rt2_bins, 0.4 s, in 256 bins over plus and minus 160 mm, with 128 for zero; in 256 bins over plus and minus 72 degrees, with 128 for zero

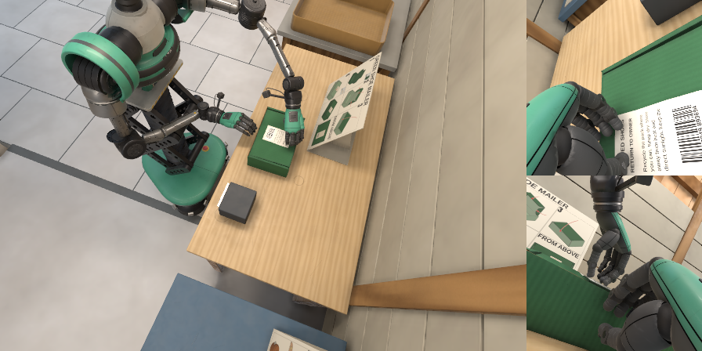R 433 14 857, 83 3 -55, 55 -11 83, 14, tips 15 32 124, 21 61 126, 4 61 125, -13 62 121, -28 64 109. L 595 6 895, 10 0 -99, -38 93 -4, 26, tips 12 -28 123, 21 -68 125, 4 -69 125, -12 -70 122, -28 -72 110. Base. Camera 635 -632 1840, -7 42 -91, 94 34 8

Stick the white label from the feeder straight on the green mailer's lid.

0 134 128 124 128 128 128 218 128 128 128 128 128 128 128 128 128 128 128 128 128 128 128 103 127 127 128 128 128 168 129 130 129 128 128 129 128 128 128 128 128 128 128 128 128 128 128 128
